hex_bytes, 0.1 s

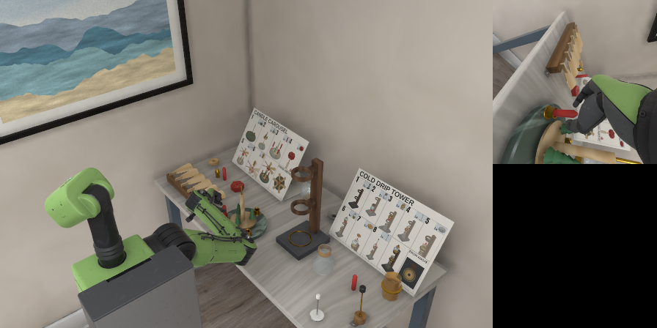R -157 1216 1511, 63 73 26, -33 -5 94, 18, tips 15 24 124, 15 70 125, 7 43 73, -10 41 66. Base. Camera 2052, -2 55 83, 100 4 0

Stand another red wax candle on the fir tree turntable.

80580B77C7EE7F87F1CAE8027DA800802827801800800800800800800800800800
